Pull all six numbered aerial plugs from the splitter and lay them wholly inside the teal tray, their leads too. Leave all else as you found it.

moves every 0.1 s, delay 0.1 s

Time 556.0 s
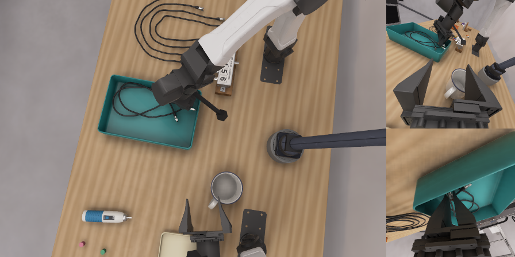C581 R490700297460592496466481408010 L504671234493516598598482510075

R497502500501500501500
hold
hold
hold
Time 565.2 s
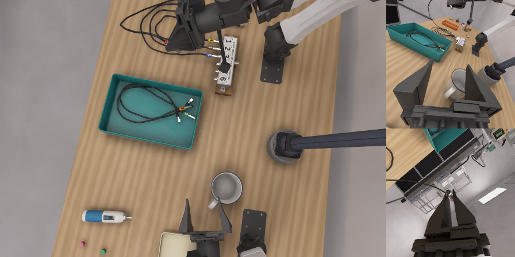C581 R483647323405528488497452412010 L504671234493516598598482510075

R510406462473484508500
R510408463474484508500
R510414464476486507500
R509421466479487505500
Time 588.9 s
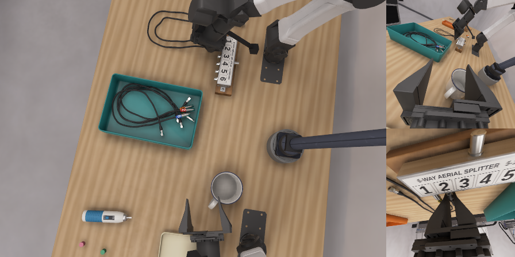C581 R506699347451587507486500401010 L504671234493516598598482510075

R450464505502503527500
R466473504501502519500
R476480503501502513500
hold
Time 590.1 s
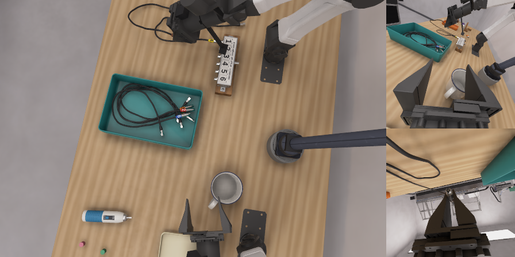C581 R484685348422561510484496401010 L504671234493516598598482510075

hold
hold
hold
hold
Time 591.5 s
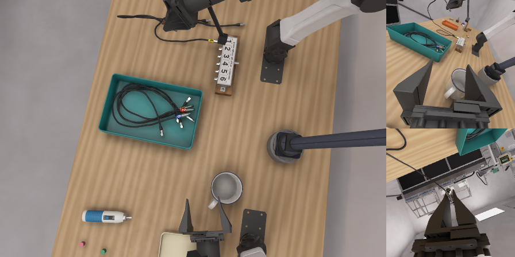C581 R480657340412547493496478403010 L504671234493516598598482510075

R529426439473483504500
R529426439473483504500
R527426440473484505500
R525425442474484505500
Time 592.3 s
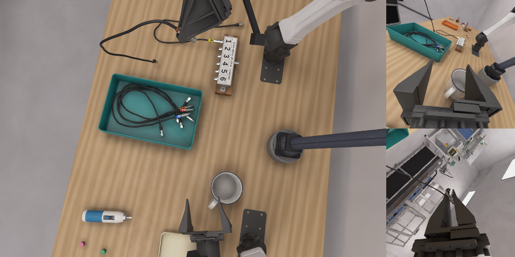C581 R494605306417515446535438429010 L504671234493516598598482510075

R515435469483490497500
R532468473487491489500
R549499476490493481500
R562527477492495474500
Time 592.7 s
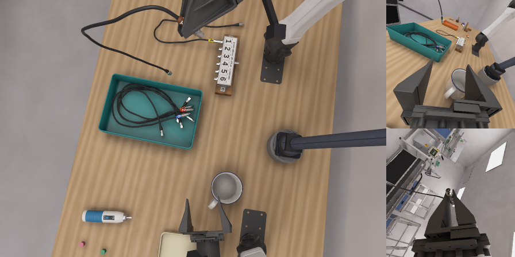C581 R496583296423501436545430444010 L504671234493516598598482510075

R564546480495497470500
R543566486500500469500
R515581493506503472500
R483588500512504477500
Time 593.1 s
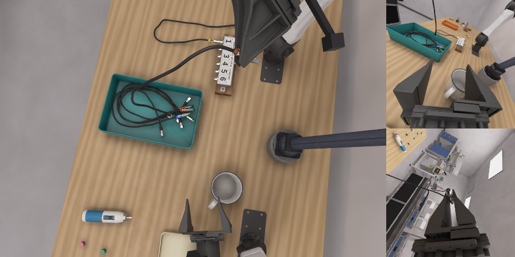C581 R518589287434512426534417456010 L504671234493516598598482510075

R463588503516503483500
R456585504519501488500
R459585502521498490500
R469587501523498492500
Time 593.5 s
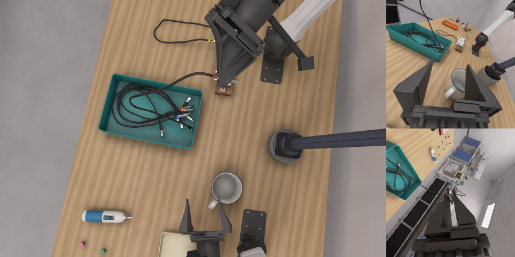C581 R510617287435539434511420442010 L504671234493516598598482510075

R478591501525500492500
R486594501527503491500
R488596502528507489500
R481595500529509486500
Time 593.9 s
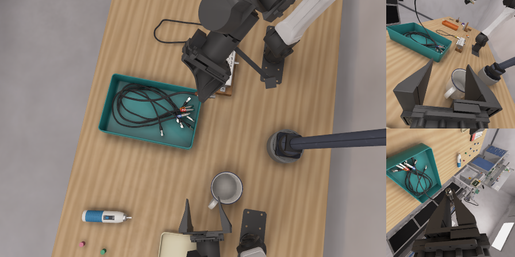C581 R504641287442559443503432427010 L504671234493516598598482510075

R473592498528510482500
R464584495524510479500
R462576494520510478500
R469568496516507481500
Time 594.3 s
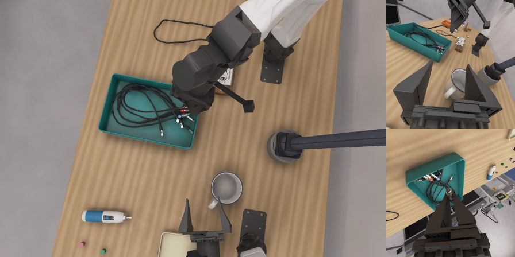C581 R498674285455584470487460409010 L504671234493516598598482510075

R480563499513505485500
R490553502510503490500
R495540502507502494500
R495524501
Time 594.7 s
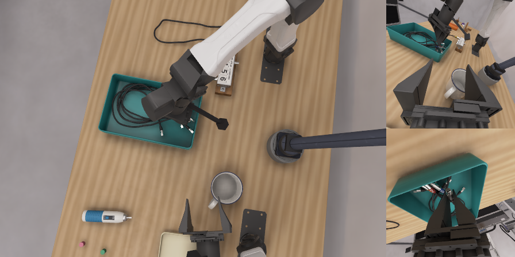C581 R490694284469594485477478405010 L504671234493516598598482510075

hold
hold
hold
hold
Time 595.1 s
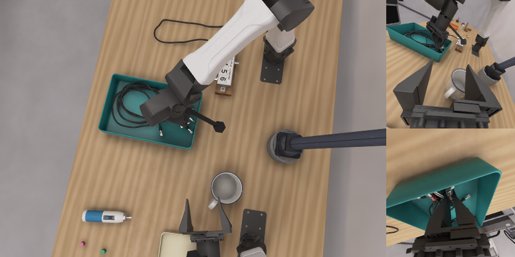C581 R490700283472595488476481405010 L504671234493516598598482510075

hold
hold
hold
hold
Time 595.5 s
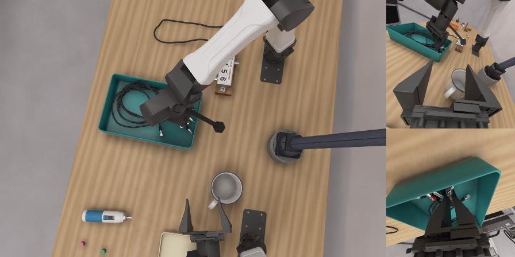C581 R489700283471595487476480405010 L504671234493516598598482510075

hold
hold
hold
hold
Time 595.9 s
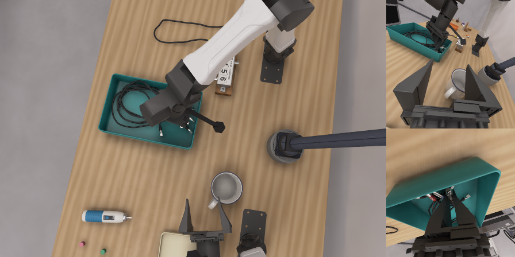C581 R489700283471595487476480405010 L504671234493516598598482510075

hold
hold
hold
hold
hold
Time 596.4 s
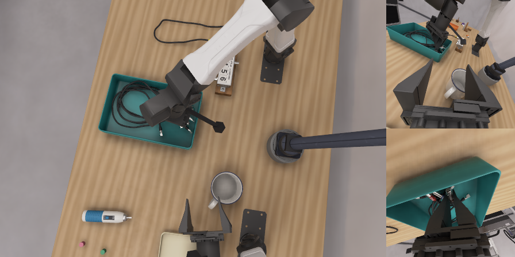C581 R489700283471595487476480405010 L504671234493516598598482510075

hold
hold
hold
hold
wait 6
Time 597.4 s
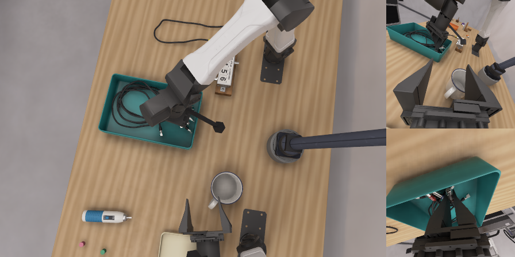C581 R489700283471595487476480405010 L504671234493516598598482510075

hold
hold
hold
hold
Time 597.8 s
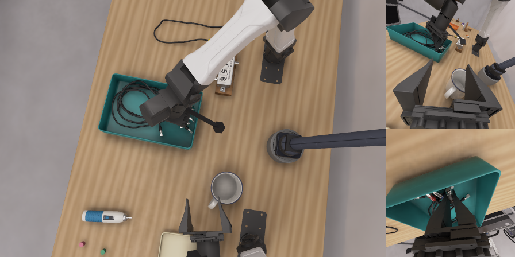C581 R489700283471595487476480405010 L504671234493516598598482510075

hold
hold
hold
hold
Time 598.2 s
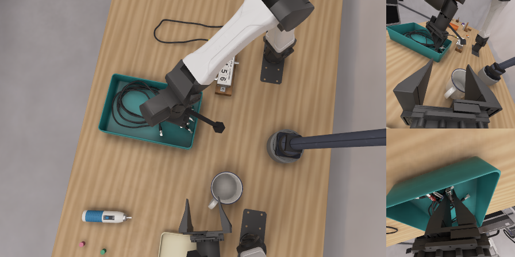C581 R489700283471595487476480405010 L504671234493516598598482510075

hold
hold
hold
hold
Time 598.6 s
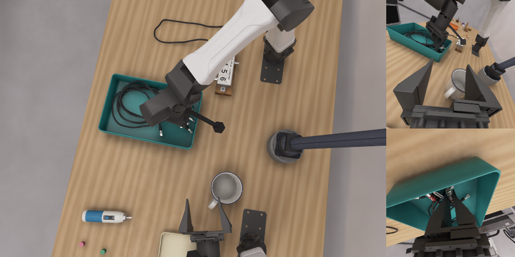C581 R489700283471595487476480405010 L504671234493516598598482510075

hold
hold
hold
hold
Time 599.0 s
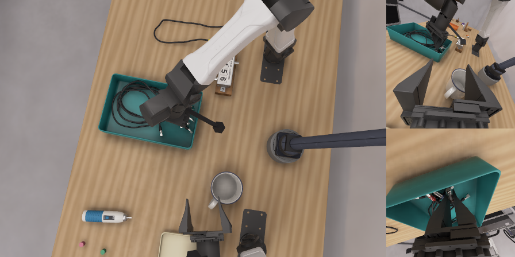C581 R489700283471595487476480405010 L504671234493516598598482510075

hold
hold
R498503502501501500512
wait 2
R500503503
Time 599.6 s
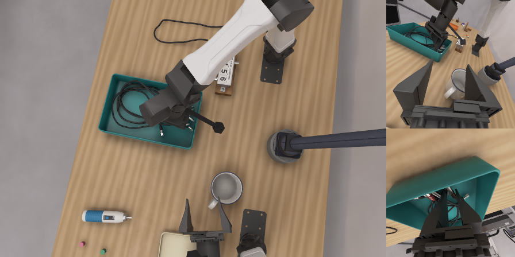C581 R489700283471595487476479405022 L504671234493516598598482510075

hold
R500497503502501501500
R500489502502501502500
R500472504503501505500
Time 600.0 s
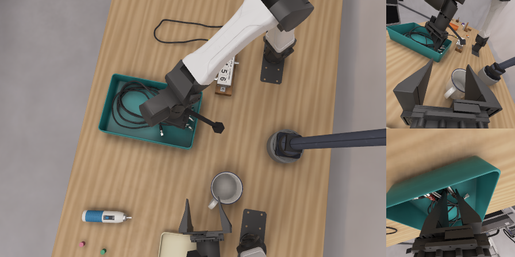C581 R489700283471595487476479405022 L504671234493516598598482510075

R500453509504501509500
R505447525506501510500
R514453545507500507500
R525471567510498502500
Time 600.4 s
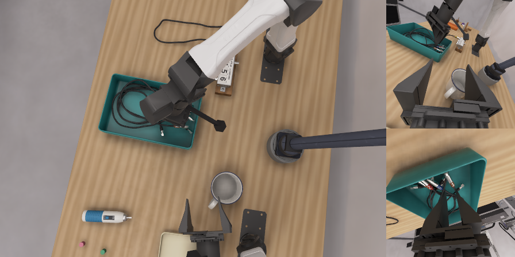C581 R488691283465593487478478405022 L504671234493516598598482510075

R534490582511496498500
R539503589512495495500
R542509589511493493500
R541511587510492493500
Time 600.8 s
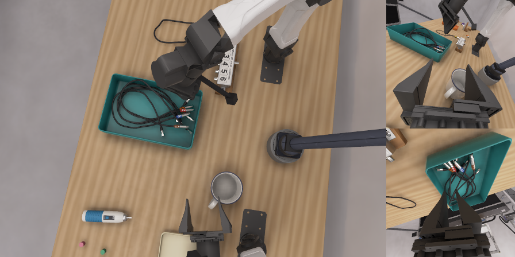C581 R494681304460591494477483404022 L504671234493516598598482510075

R541510583508490493500
R540509579508489493500
R539507574507489493500
R535510564506489493500
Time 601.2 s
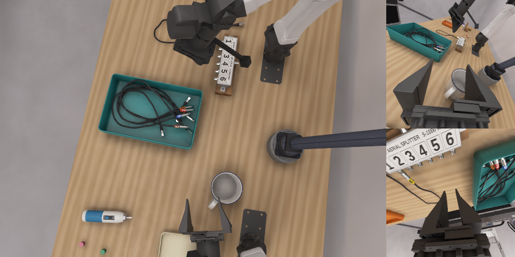C581 R504684331464593502476493403022 L504671234493516598598482510075

R529516552505489494500
R521521536
R511524521
R501519510500492500500
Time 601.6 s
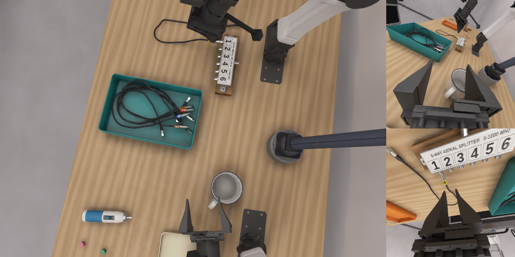C581 R513687348469595506479499402022 L504671234493516598598482510075

R494511504500494502500
R492505501
hold
hold
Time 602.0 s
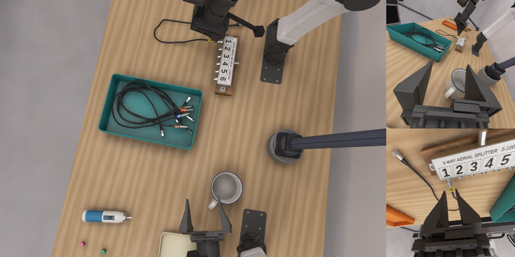C581 R515692352472596505485501401022 L504671234493516598598482510075

hold
hold
hold
hold
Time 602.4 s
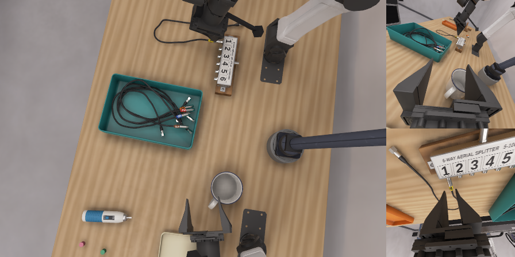C581 R514692352471596505486501401022 L504671234493516598598482510075

hold
hold
hold
hold
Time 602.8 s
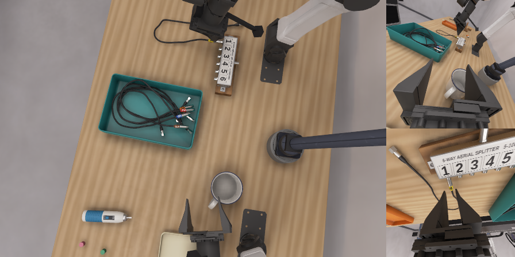C581 R514692352471596505486501401022 L504671234493516598598482510075

R498506500
R497511500499499502500
R496518499
R494521499499498503500
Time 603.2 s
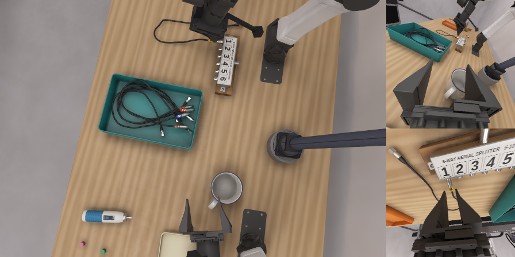C581 R515694352471596505485501401022 L504671234493516598598482510075

R491521499
R490518499
R489512500
R491506500500499504478
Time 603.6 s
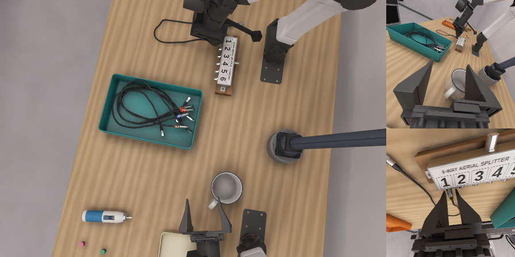C581 R515700352472596504486500401022 L504671234493516598598482510075

hold
hold
hold
R492499500500499504500
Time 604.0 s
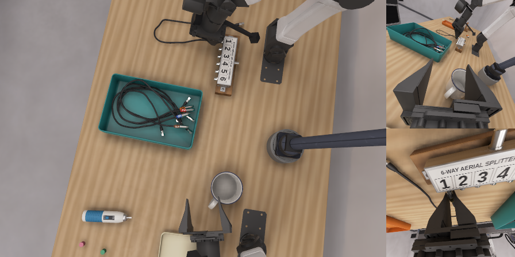C581 R514701352470595504486500401010 L504671234493516598598482510075

R473494502501499512500
R453489505502499521500
R437482508504499528500
R423476511504499534500
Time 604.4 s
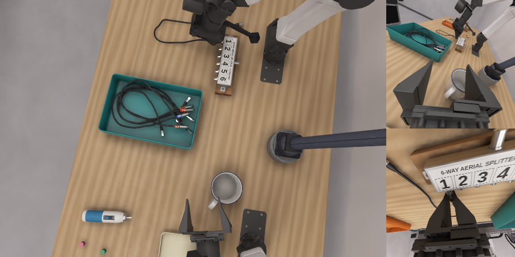C581 R514701352470595504486500401010 L504671234493516598598482510075

R412471513505499539500
R403465514506499544500
R397459513506499548500
R393454514507499551500
